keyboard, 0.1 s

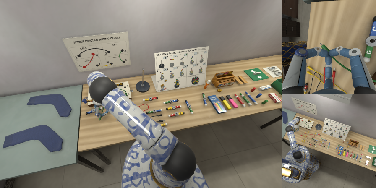R -261 751 386, -8 83 -56, 10 56 82, 4, tips 0 -11 131, 9 4 133, -9 4 133. Base. Head -14 53. Camera 813, 0 80 60, 100 0 0

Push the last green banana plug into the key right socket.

> d4 r18 w8 i3 q2 j2 x4
